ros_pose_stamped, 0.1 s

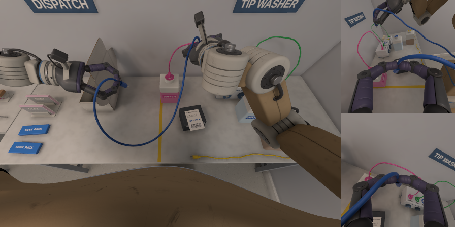R 489 -43 1237, 93 9 -35, 23 -90 37, 0, tips 0 -10 130, 0 7 131. L 341 185 1192, 22 -92 -32, -97 -17 -16, 0, tips 0 8 130, 0 -7 131. Base. Head 6 60. Camera 81 9 1484, 49 5 -87, 10 -100 0
right_pose: {position: {x: 0.4889, y: -0.0431, z: 1.2368}, orientation: {x: 0.796, y: 0.206, z: 0.563, w: 0.086}}
right_gripper: {position: 0.0000}
right_thumb: {thumb_x: 0.0000, thumb_y: -0.0095, thumb_z: 0.1297}
right_index: {index_x: 0.0000, index_y: 0.0070, index_z: 0.1309}
left_pose: {position: {x: 0.3406, y: 0.1845, z: 1.1918}, orientation: {x: 0.591, y: -0.557, z: 0.487, w: 0.322}}
left_gripper: {position: 0.0000}
left_thumb: {thumb_x: 0.0000, thumb_y: 0.0081, thumb_z: 0.1295}
left_index: {index_x: 0.0000, index_y: -0.0068, index_z: 0.1312}
base: {forward: 0.0000, left: 0.0000, turn_left: 0.000}
head: {pan: 0.099, tilt: 1.049}

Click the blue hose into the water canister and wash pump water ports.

right_pose: {position: {x: 0.4951, y: -0.0230, z: 1.2599}, orientation: {x: 0.785, y: 0.165, z: 0.595, w: 0.053}}
right_gripper: {position: 0.0006}
right_thumb: {thumb_x: 0.0000, thumb_y: -0.0005, thumb_z: 0.1247}
right_index: {index_x: 0.0000, index_y: -0.0070, index_z: 0.1219}
left_pose: {position: {x: 0.3477, y: 0.1608, z: 1.2241}, orientation: {x: 0.580, y: -0.532, z: 0.502, w: 0.358}}
left_gripper: {position: 0.0006}
left_thumb: {thumb_x: 0.0000, thumb_y: 0.0008, thumb_z: 0.1250}
left_index: {index_x: 0.0000, index_y: 0.0081, index_z: 0.1218}
base: {forward: 0.0001, left: -0.0001, turn_left: 0.000}
head: {pan: 0.099, tilt: 1.047}
